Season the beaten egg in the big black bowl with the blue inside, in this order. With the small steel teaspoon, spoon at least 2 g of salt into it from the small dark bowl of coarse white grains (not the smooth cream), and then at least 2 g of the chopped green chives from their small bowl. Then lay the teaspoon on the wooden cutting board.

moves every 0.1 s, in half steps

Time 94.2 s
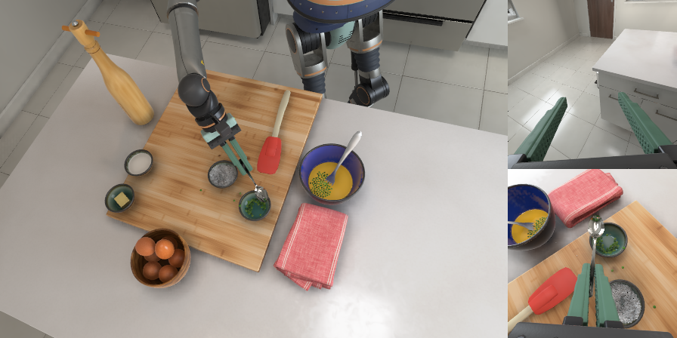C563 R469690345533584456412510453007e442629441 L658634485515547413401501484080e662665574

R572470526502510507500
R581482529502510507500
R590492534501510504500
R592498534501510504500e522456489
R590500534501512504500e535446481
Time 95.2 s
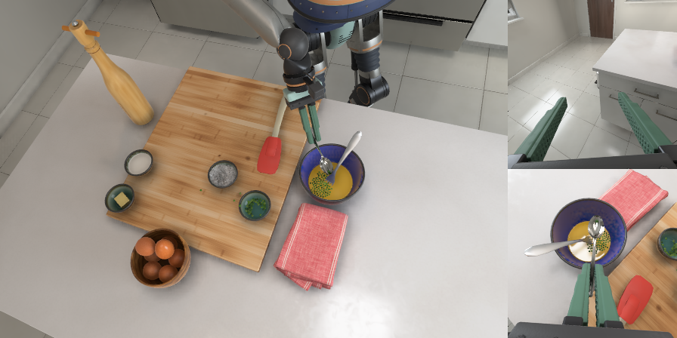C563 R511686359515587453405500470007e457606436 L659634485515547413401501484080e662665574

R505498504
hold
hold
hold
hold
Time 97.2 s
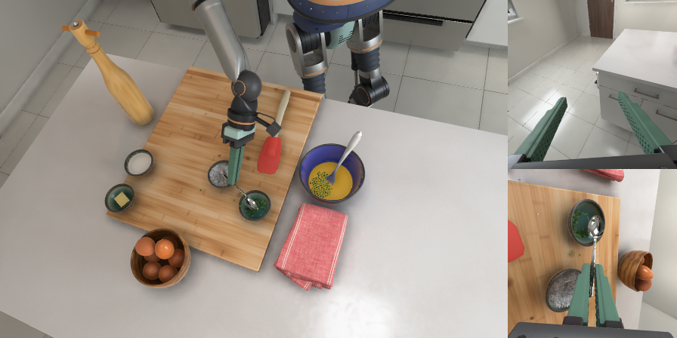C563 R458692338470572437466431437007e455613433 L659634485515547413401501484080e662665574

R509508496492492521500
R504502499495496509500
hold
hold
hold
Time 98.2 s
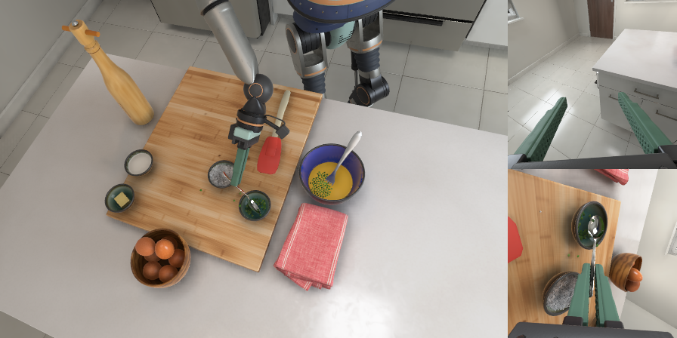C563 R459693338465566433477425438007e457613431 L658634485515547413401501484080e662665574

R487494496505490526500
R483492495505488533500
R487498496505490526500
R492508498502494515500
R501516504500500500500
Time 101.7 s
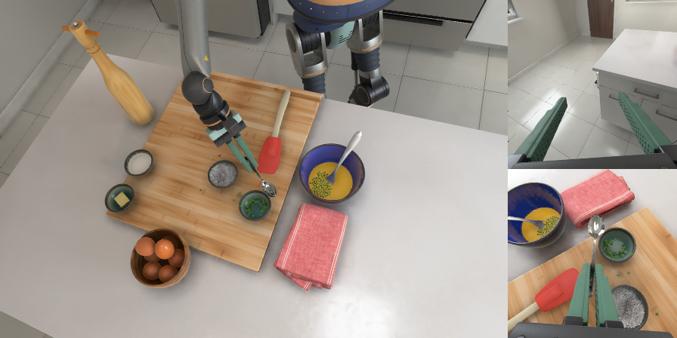C563 R473687346534584459416507446007e455608436 L658634485515547413401501484080e662665574

R583488536500516506500
R589496538502516507500e572426504
R590502536503518505500e584434497
R588504535503518505500e582446496
R572504531501514504500e560464500
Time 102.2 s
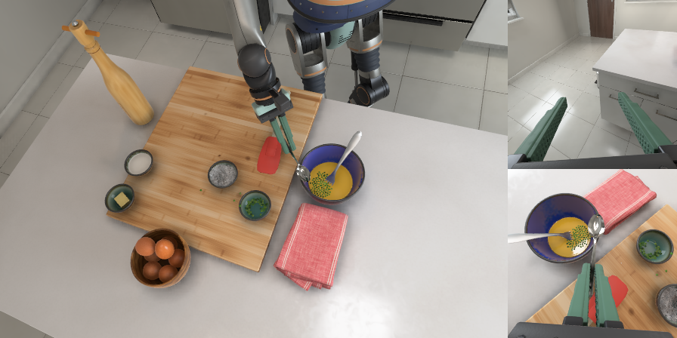C563 R497686355522586454408503461007e473590437 L659634485515547413401501483080e662665574

R558502523501510504500e529484502
R551500519501508502500e508496500
R542500514499508502500e502498501
R534500512499508502500e501500498
R519498507e499502498
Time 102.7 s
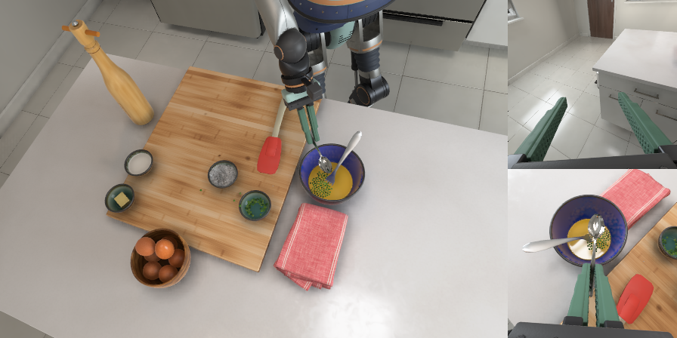C563 R511686359516587453405500468007e478588437 L659634485515547413401501484080e662665574

R506500502e498502499
Re498502501
hold
R498498499
R494492498499506498500e491498504
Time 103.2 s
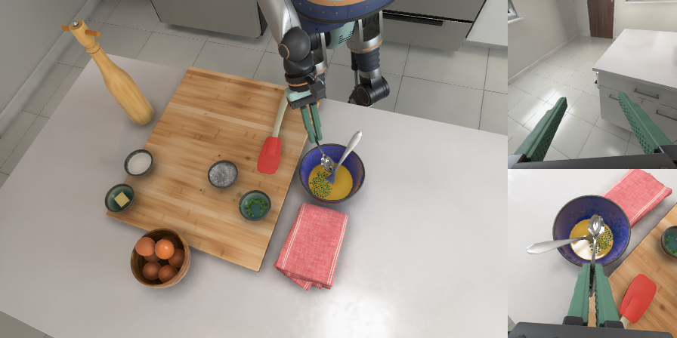C563 R512686360516587453405500469007e478588437 L659634485515547413401501484080e662666574

R489486495500514494500e483500508
R480484490502526486500e473506509
R469484483504538480500e462514508
R463488477505548474500e459520505
R460494472506552473500e458528501
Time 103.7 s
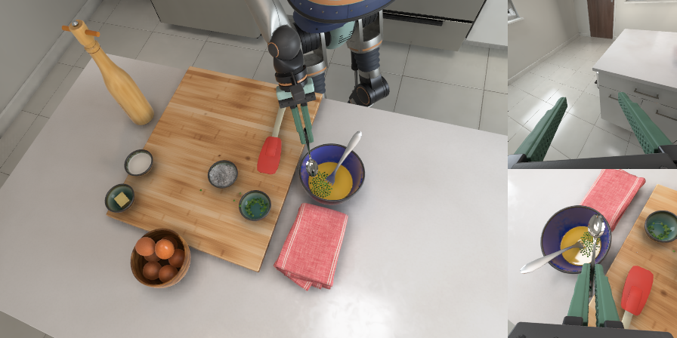C563 R505682356515585450401516497007e469591439 L658634485515547413401501484080e662666574

R457498467504554472500e459534497
R455502462504556472500e473528492
R453512460506556473500e492520485
R452522457506554471500e502520480
R451526453504554470500e503526476
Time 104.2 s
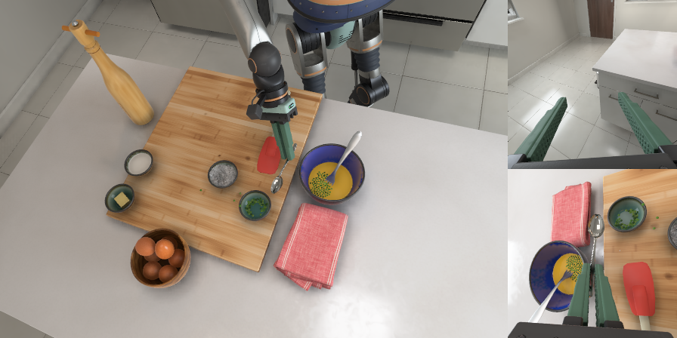C563 R492685346512584447420540545007e463598436 L659634485515547413401501484080e662666574

R451526451502554469500
R463524462496542462500
R474520474488530453500
R482518484483522451500
R488514490482516453500
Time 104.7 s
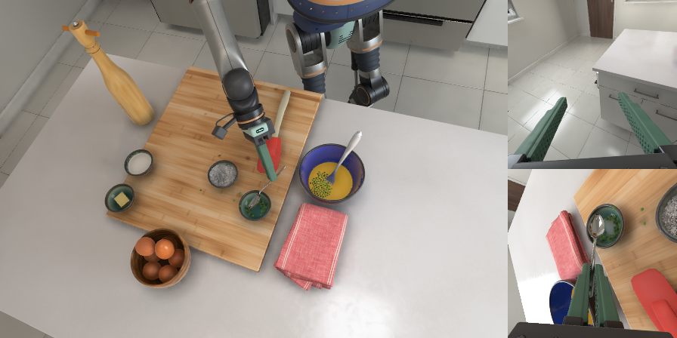C563 R482691338523574437461566564007e453612436 L658633485515547413401501484080e662666574

R493510494486510467500
R495506496491506479500
R499502498494504490500
hold
R500500500500500500500
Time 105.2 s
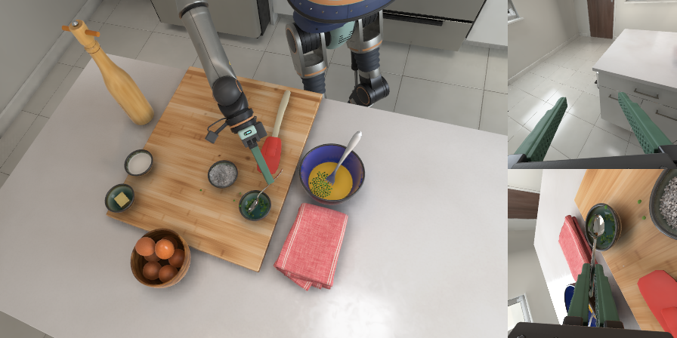C563 R481693337532564430478577561007e445622440 L658634485515547413401501484080e662665574

hold
hold
hold
hold
R502502501
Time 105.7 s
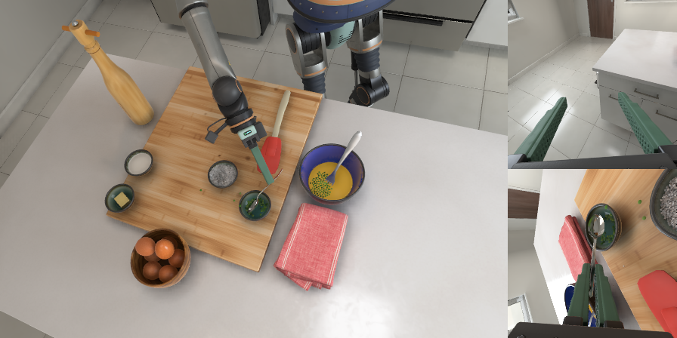C563 R481693337532564430478576561007e445622440 L658634485515547413401501484080e662665574

hold
R502500501
hold
hold
R505498497502502492500
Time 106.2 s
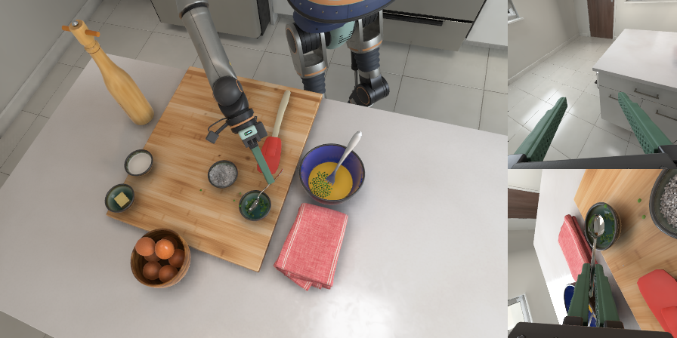C563 R481693337532564430478576561007e445622440 L658634485515547413401501484080e662665574

R510494494502506484500
R514492494503508474500
R519490491505510466500
R515500492506510473500
R510510494502506486500
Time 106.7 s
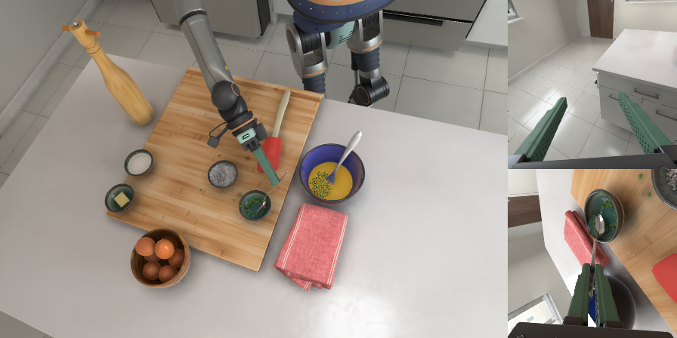C563 R485693335541559430500576565007e443630440 L658634485515547413401501484080e662665574

R496516507499498504500
R484518518497492518500
R479518521498488529500
R479518517503486534500
R482512512509486534500
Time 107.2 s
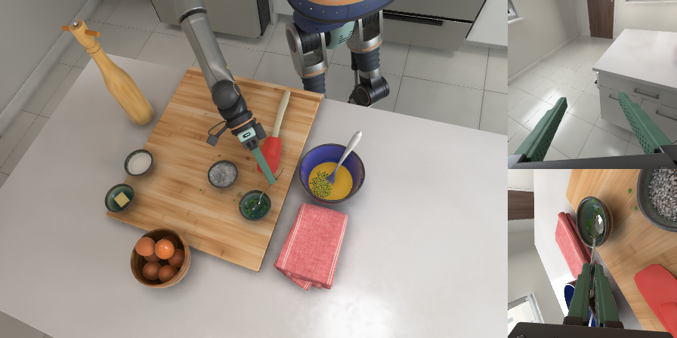C563 R482697339535565433482575564007e443626441 L658634485515547413401501484080e662665574

R487508511514486531500
R490506507517484530500e527470478
R492504506519484530500e532474474
R495504505520486531500e539470472
R497504503519488530500
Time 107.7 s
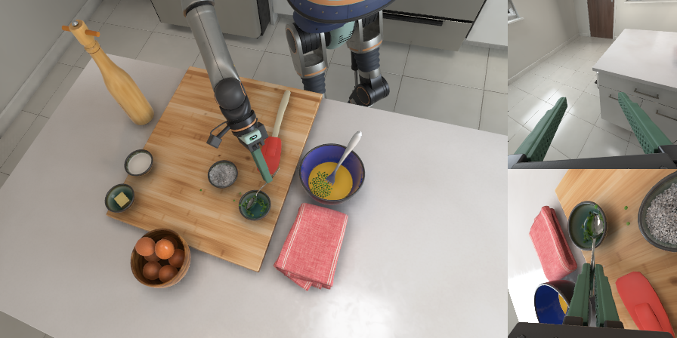C563 R479698341522583449454555570007e451617434 L658634485515547413401501484080e662666574

R497504503519486530500
R495502503519486530500
R495502503519488530500
R497502503519488530500
R498502501519488530500
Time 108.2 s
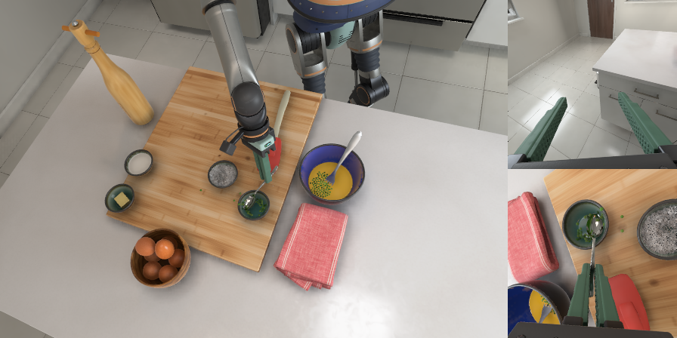C563 R479698342502594466434526570007e465612425 L658634485515547413401501484080e662665574

R498502501519488530500
R498506501516490532500
R499508502514490533500
R500508500509492534500e556504478
R502508499503494534500e544506483
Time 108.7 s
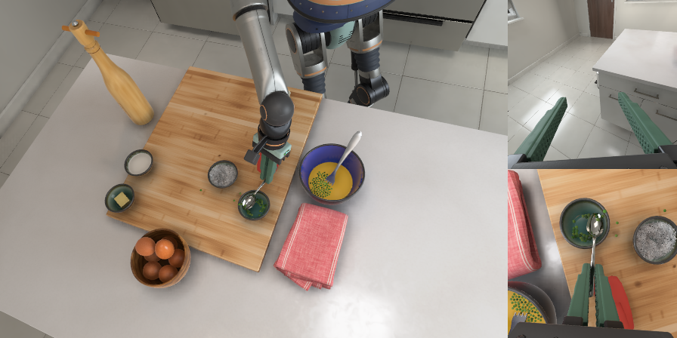C563 R479699342476595479424495565007e481612418 L659634485515547413401501484080e662665574

R505510497491496533500e532500490
R507508496482498528500e526494497
R510496494478498521500e514488502
R512480495480498511500e500482508
R520466502485494502500e483476516
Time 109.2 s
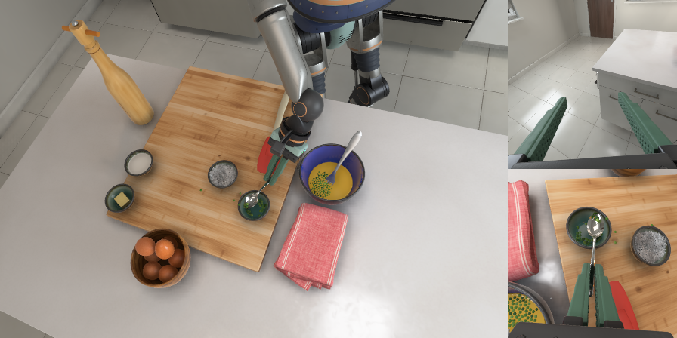C563 R481699341456583465425487565007e486610417 L659634485515547413401501484080e662665574

R528458510492490498500e469476520
R539454517497486495500e461480522
R543452523501482496500e454486522
R551460527502480494500e453496520
R558470529502478492500e467498516
